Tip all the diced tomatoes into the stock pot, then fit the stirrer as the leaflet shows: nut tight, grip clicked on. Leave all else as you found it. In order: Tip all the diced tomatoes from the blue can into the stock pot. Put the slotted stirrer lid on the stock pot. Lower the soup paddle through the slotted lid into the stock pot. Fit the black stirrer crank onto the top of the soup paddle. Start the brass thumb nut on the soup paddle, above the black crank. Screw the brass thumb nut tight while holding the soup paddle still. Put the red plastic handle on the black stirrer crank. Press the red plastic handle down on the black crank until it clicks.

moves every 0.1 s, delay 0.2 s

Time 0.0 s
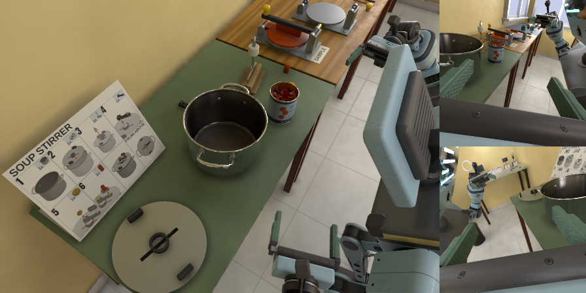C553 R603656431430512429430507571110e697703476 L544665320524507597597505476110e551728234

hold
R500498500 L500498500
R501493500e501493500 L501493500e502492498
R501487499e501487499 L501487499e503485497
R501482499e502480499 L501482499e503480497
R500477500e506472498 L500477500e502475496
R500474500e508466497 L500474500500500501500e501472496
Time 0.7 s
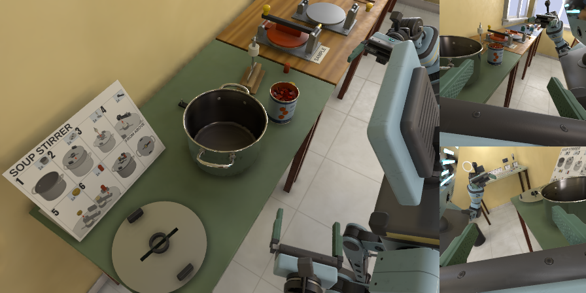C553 R604651430430511429429507571110e698697476 L544660320524507597597505476110e552722233

R500475500e508468497 L500476500e501474497
R500478500500500501500e505474498 L500478500e502477498
R500479500e502479499 L500479500e503479498
R500478501e498480500 L500478500e502477498
R500477501e496482501 L500478500e502477498
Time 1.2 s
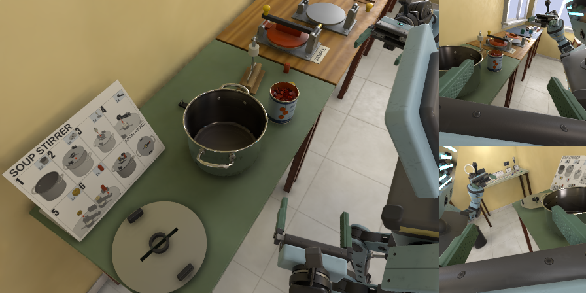C553 R604638430430511429429506570110e701682475 L544647320524507597597506476110e552708232

R500479500e495484501 L500478500e502478499
R500478500e494484501 L500478500e502478499
R499477500e494483501 L500477500e502477499
R500477500e495482501 L500477500e502477498
R500479500e496484500 L499479500e503479498
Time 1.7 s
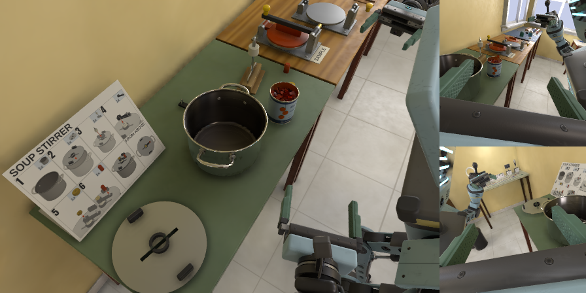C553 R604625430430511429429506570110e698672475 L545634320524507597597506476110e553695231

R500479500e495484501 L499479500e503478499
R499480501e496482500 L500480500e503478499
R499484501e499484499 L499484501e505482499
R499491501e501489498 L499491501e505488499
R498497501500500499500e499497500 L499497501500500499500
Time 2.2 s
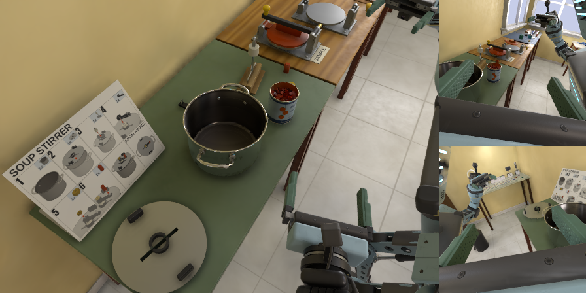C553 R604614431430511429429506570110e696663475 L544623320524507597597506476110e555683231

Re497502501 L499501501
R500500500
hold
hold
hold
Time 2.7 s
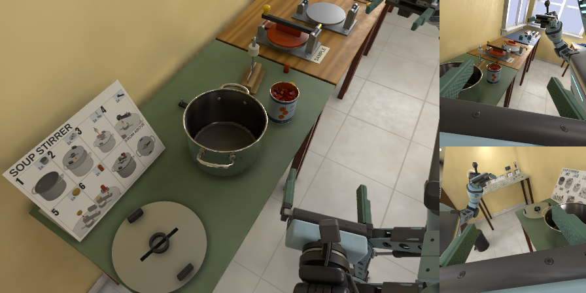C553 R603614431431512429429507570110e696662475 L544623321524507597597505476110e556682231

B507498501
B519495502
B534492504
B546489506
B554488507
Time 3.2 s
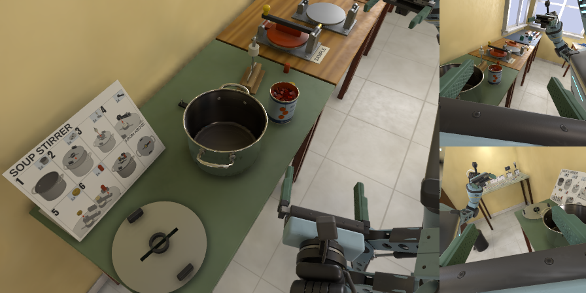C553 R598613435431512429429506570110e689662481 L539622324523507597597506476110e550682235

B556487507
B554487506
B548488506
B538491505
B525494503
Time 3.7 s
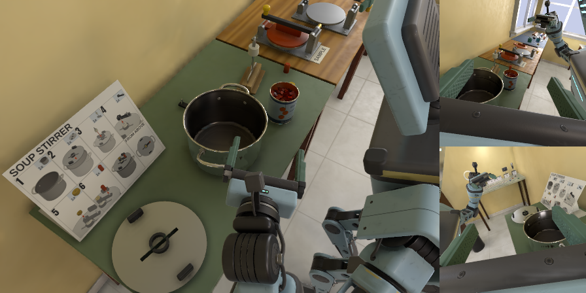C553 R572614454433512427427507568110e663662501 L516623342521507598598505479110e531682252

B511498501
hold
hold
hold
hold
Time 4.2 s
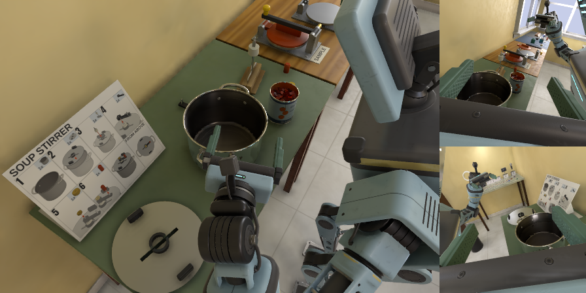C553 R567614458433512426427506568110e657662506 L511622345521507598598506479110e526682256

hold
hold
hold
R500507500501500499500 L496507498499499500475
R499517501502501498500 L490515496497497500500
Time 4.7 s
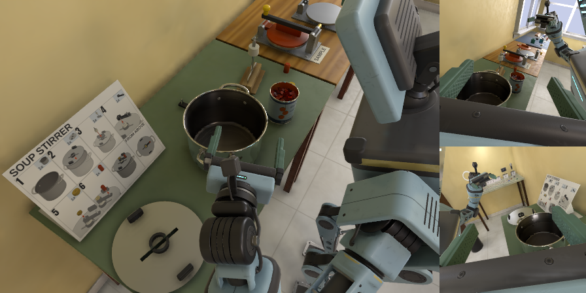C553 R566614458433512427427506568110e657662506 L511623346520507598598505479110e526682256

R499529502504501497500e508512497 L484526493495496499500
R500538502505502496500e504521496 L479534490493494499500
R499545503506502495500e505526495 L474541489492493499500
R499549503507502494500 L472544487491492499500
R500552502507502494500 L471546487491492498500
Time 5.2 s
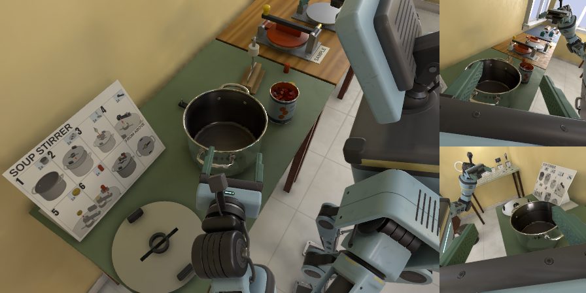C553 R566630459432521430429506570110e661670504 L502638341512516598599503488085e531688254

R500552502507503494500 L471546487491492499500
R500552502507503494500 L472546486490492499500
R500551502507502494500 L471546486490492499500
R500551502507502494500 L471546486491492499500
R500551502507503494500 L471546486491492499500
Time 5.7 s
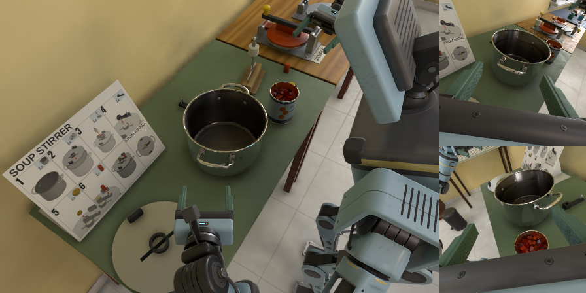C553 R566659460432537437433504574110e664685498 L486663334498533594600499503085e538694252

R500551502507503493500 L472546486490492498500
R501551502507502493500 L471546485490491498500
R501550502506502494500 L471546485491491499500
R500547502506502495500 L472546485491492499500
R500536502505502496500 L472544486491492499500
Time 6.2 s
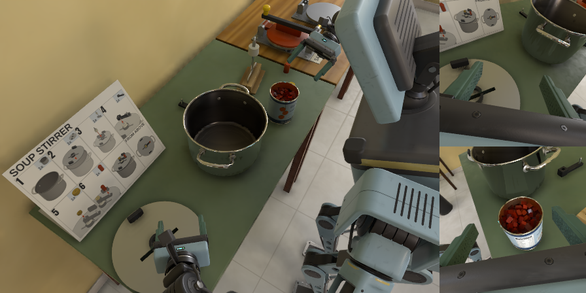C553 R566686461434551445437502578110e670694491 L470688326485548586598498518085e542696251

R501524501504502497500 L474541486491492499500
R501513500 L480532489493494500500
R500504500 L487521493496496500500
L493511497498498500500
L497504499499499500500
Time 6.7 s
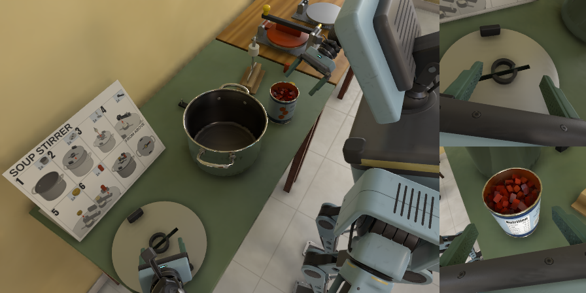C553 R566698462435557450439500579110e673697489 L458707320476559577596500530085e541696252

hold
hold
hold
R497503499
R492507497
R486511493
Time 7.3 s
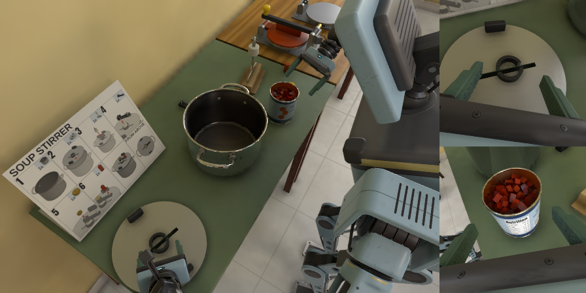C553 R566699462435557450439500579110e673697489 L457708319475560576595500530085e540696252

R482515490
R481516487
R481516485
R483514486
R485512489
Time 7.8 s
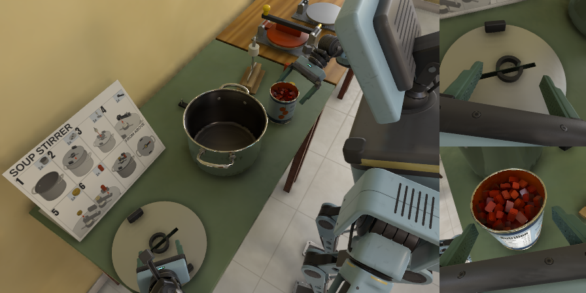C553 R556706456435557450439500579110e665699491 L457708320476560576595500530085e540696252

R490508493
R495505496
R498502498
hold
hold
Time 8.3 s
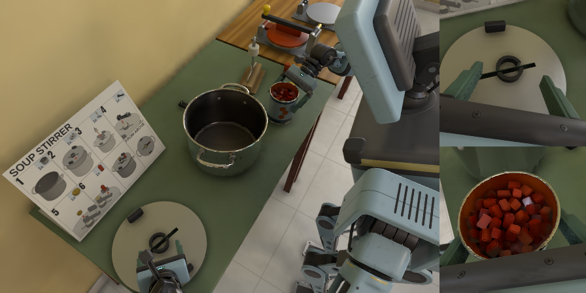C553 R551710452435557450439500579110e660703490 L457708320475560576595500530085e540696252

R500500500500500500492
hold
hold
R500500500500500500492
hold
hold
